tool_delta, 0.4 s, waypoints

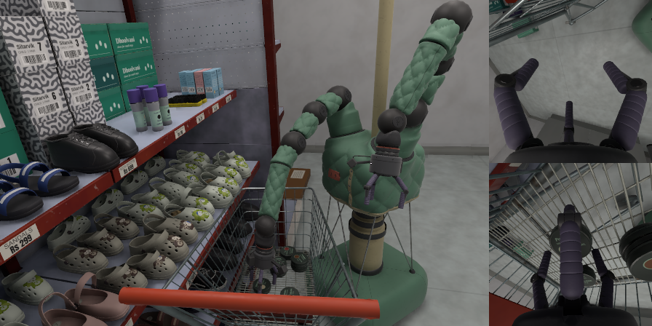R -21 905 945, -14 98 -15, 19 18 97, 88. L 350 518 827, -20 93 -30, -5 29 96, 102. Camera 1383, -4 39 92, 100 10 0

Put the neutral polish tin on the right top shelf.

R500500500500500500477 L500500500
